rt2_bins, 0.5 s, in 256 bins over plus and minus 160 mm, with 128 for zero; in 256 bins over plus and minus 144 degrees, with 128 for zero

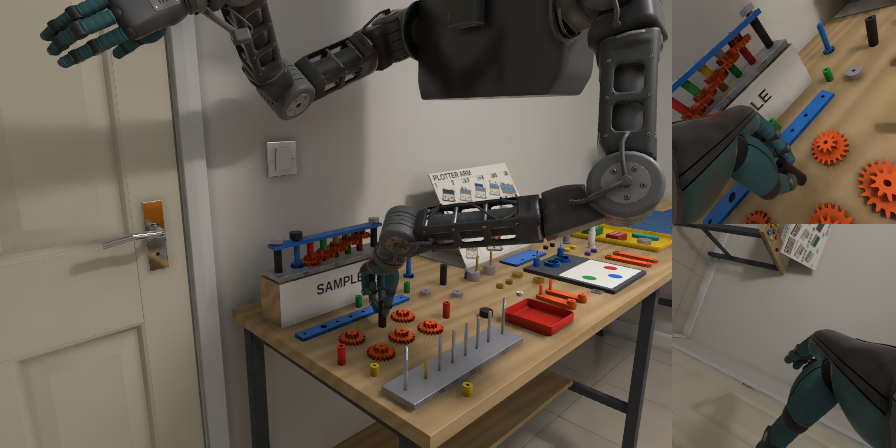R 744 -135 534, 53 -72 -44, 75 64 -15, 96, tips 15 -12 123, 21 106 124, 4 106 125, -13 107 122. L 255 -76 44, 0 -1 -100, 33 94 -1, 10, tips 15 -33 124, 24 -59 126, 6 -58 125, -10 -40 60. Base. Camera 923 579 451, -62 -75 -23, -77 64 -2

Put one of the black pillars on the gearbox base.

0 128 128 128 128 128 128 0 128 128 128 128 128 128 128 128 128 128 128 128 124 135 155 128 128 128 255 128 128 128 128 128 128 128 128 128 128 127 125 128 128 128
